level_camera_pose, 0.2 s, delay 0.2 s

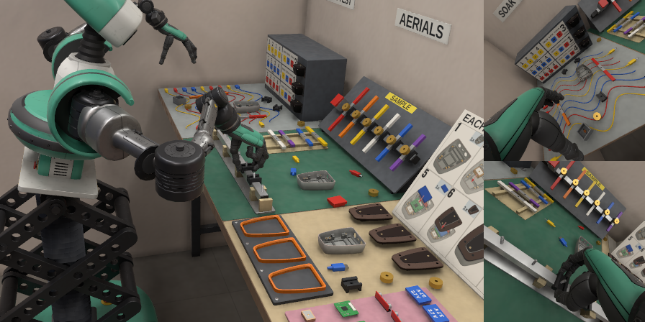R 37 618 1294, 0 100 2, 95 0 31, 26, tips 14 24 124, 23 66 125, 6 65 125, -10 43 56, -22 42 51. L -214 498 1903, 0 100 0, -96 0 -28, 96, tips 15 12 123, 21 -106 124, 4 -106 125, -13 -107 122, -28 -104 102. Base. Camera 670, 1 42 91, 100 -4 0
R509654573500600502595500531026t500500500i500500500m500500500r500500500l500500500 L447624726500600500404500472096t500500500i500500500m500500500r500500500l500500500 B500500500

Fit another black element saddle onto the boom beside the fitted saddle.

R509654573500600502595499531014t500499500
